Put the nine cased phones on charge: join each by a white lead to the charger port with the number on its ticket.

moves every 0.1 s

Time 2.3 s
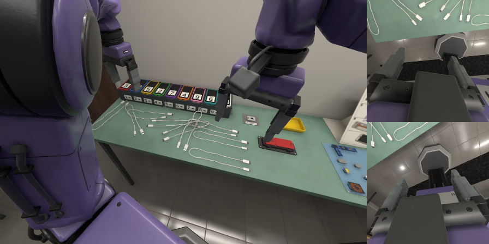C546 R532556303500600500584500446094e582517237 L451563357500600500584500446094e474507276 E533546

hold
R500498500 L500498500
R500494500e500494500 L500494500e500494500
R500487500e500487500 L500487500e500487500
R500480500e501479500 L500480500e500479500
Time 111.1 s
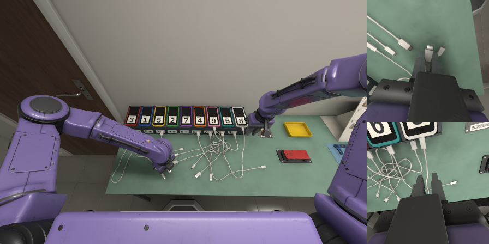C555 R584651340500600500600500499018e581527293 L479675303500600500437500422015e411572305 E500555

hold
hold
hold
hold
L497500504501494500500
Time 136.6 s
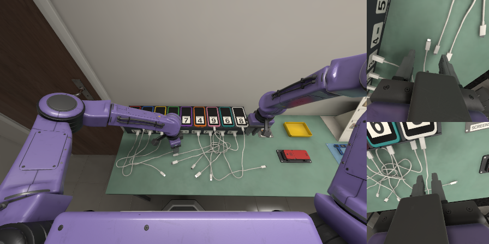C555 R584651340500600500600500499018e581527293 L488672330500600500533500406051e420573309 E500555

L498517501
L497527500
L497531500501501500500e504519500
L498530500e505520500
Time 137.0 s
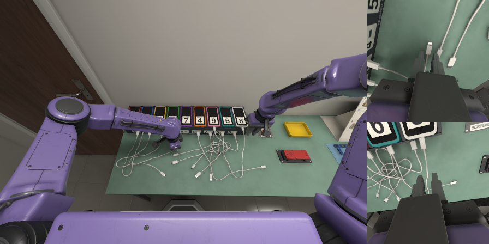C555 R584651340500600500600500499018e581527293 L488680331500600500532500405018e421577309 E500555

L498525500e503518499
L499516500
L500508500500500500500
L500503500
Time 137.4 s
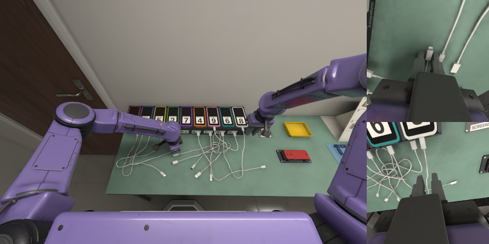C555 R584651340500600500600500499018e581527293 L487686331500600500532500405018e422582309 E500555

hold
hold
L500500500500500500482
hold
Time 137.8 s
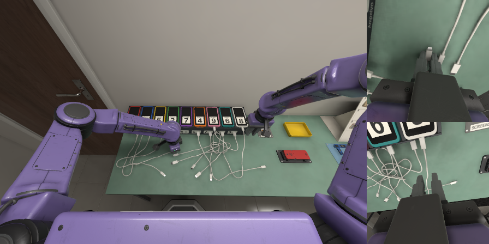C555 R584651340500600500600500499018e581527293 L487686331500600500532500405011e422582309 E500555

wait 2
L500499500
L500493499
L500487499
L500478499
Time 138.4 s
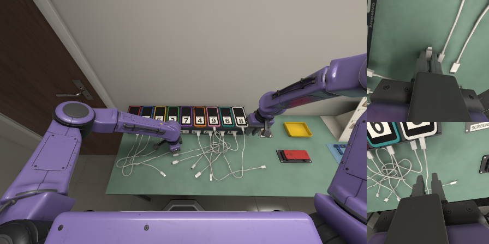C555 R584651340500600500600500499018e581527293 L487684331500600500532500405011e422581309 E500555

L500474499
L500473499
L500478499e494489499
L500486500e495495499
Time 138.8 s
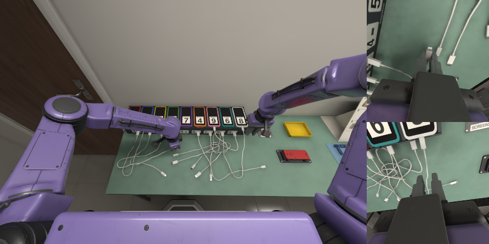C555 R584651340500600500600500499018e581527293 L487676330500600500532500405011e420575309 E500555

Le499498500
L500497500
hold
hold
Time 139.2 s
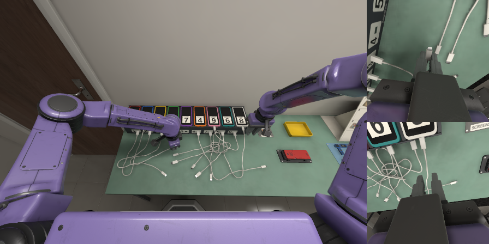C555 R584650340500600500600500499018e581526292 L487673330500600500532500405011e420574308 E500555

hold
L498491501500499500500
L494480502500497500500
L487467504500492500500e482480494
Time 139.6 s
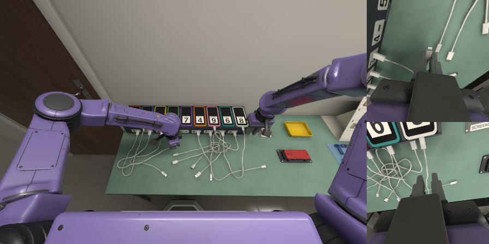C555 R584650340500600500600500499018e581526292 L486670331500600500534500406011e419572308 E500555

L479460506499488500500
L470466508499483500500
L462477511499479501500
L457489512499476501500
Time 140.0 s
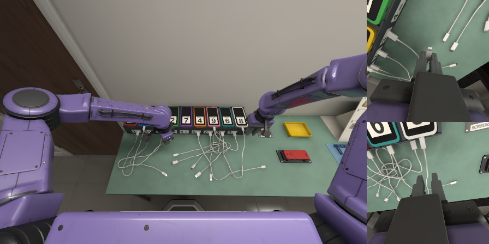C555 R584651340500600500600500499018e581527293 L477661334500600500551500414011e411565305 E500555

L456496513499475501500e471495485
L456499513500475501500
L455500512500475501500
L455499513500475501500
